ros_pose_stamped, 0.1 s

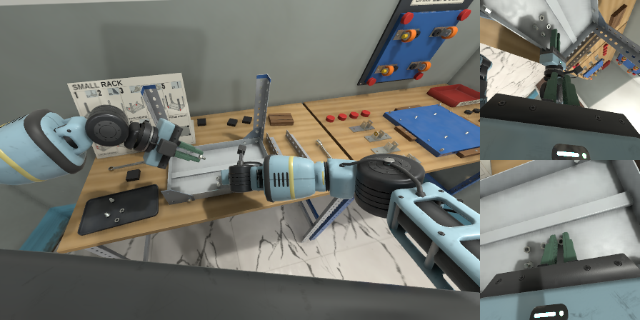R 555 57 22, 63 16 -76, 24 -97 0, 12. L 471 156 209, 28 -68 -67, 65 -38 66, 12. Base. Head 5 49. Camera 142 6 575, 66 5 -75, 8 -100 0
right_pose: {position: {x: 0.5549, y: 0.0569, z: 0.0216}, orientation: {x: -0.931, y: -0.113, z: -0.344, w: 0.043}}
right_gripper: {position: 0.0120}
left_pose: {position: {x: 0.4705, y: 0.1558, z: 0.2091}, orientation: {x: 0.831, y: 0.384, z: -0.018, w: 0.403}}
left_gripper: {position: 0.0118}
base: {forward: 0.0000, left: 0.0000, turn_left: 0.000}
head: {pan: 0.081, tilt: 0.850}

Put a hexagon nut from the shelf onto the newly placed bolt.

right_pose: {position: {x: 0.5671, y: 0.0488, z: 0.0500}, orientation: {x: -0.945, y: -0.070, z: -0.314, w: 0.061}}
right_gripper: {position: 0.0002}
left_pose: {position: {x: 0.4705, y: 0.1557, z: 0.2094}, orientation: {x: 0.831, y: 0.384, z: -0.018, w: 0.403}}
left_gripper: {position: 0.0004}
base: {forward: 0.0000, left: 0.0002, turn_left: 0.000}
head: {pan: 0.082, tilt: 0.850}
